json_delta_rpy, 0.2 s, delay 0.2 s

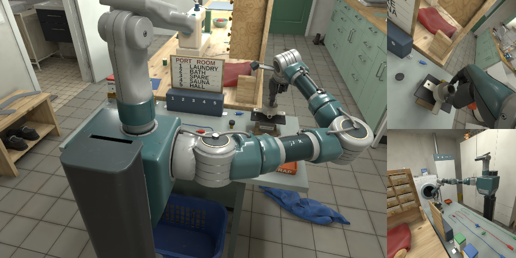R 595 -320 1042, 0 0 -100, 100 0 0, 13, tips 15 26 124, 15 64 125, 7 44 68, -9 40 60, -21 40 54. Base. Camera -380 -223 1558, 80 18 -58, 22 -97 0

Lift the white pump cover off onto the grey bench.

{"arm": {"grip": 0.00, "thumb": {"thumb_x": 0.3, "thumb_y": 1.0, "thumb_z": -0.6}, "ring": {"ring_x": -0.9, "ring_y": 0.9, "ring_z": -1.1}}}
